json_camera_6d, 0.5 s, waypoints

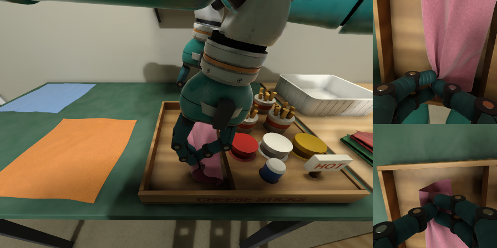R 17 -79 388, -17 75 64, 99 13 10, 0, tips 0 -5 143, 12 7 145, -12 6 145. L 18 55 238, -17 75 64, 98 13 11, 0, tips 0 5 143, 12 -6 145, -12 -7 145. Base. Head 0 40. Camera 273, 0 -76 -64
{"right": {"position": [0.017, -0.079, 0.388], "rotation": [0.009, -0.649, 0.761, 0.986, 0.133, 0.103], "gripper": 0.000, "thumb": [0.000, -0.005, 0.143], "index": [0.012, 0.007, 0.145], "middle": [-0.012, 0.006, 0.145]}, "left": {"position": [0.018, 0.055, 0.238], "rotation": [0.004, -0.651, 0.759, 0.985, 0.135, 0.110], "gripper": 0.000, "thumb": [0.000, 0.005, 0.143], "index": [0.012, -0.006, 0.145], "middle": [-0.012, -0.007, 0.145]}, "base": [0.000, 0.000, 0.000], "head": [0.001, 0.700]}

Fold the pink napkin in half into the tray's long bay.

{"right": {"position": [0.013, -0.079, 0.390], "rotation": [0.009, -0.649, 0.761, 0.985, 0.136, 0.104], "gripper": 0.000, "thumb": [0.000, 0.005, 0.138], "index": [0.012, -0.002, 0.141], "middle": [-0.012, -0.003, 0.141]}, "left": {"position": [0.014, 0.055, 0.239], "rotation": [0.004, -0.651, 0.759, 0.984, 0.138, 0.113], "gripper": 0.000, "thumb": [0.000, -0.006, 0.137], "index": [0.012, 0.003, 0.141], "middle": [-0.012, 0.003, 0.141]}, "base": [0.000, 0.000, 0.000], "head": [-0.001, 0.700]}
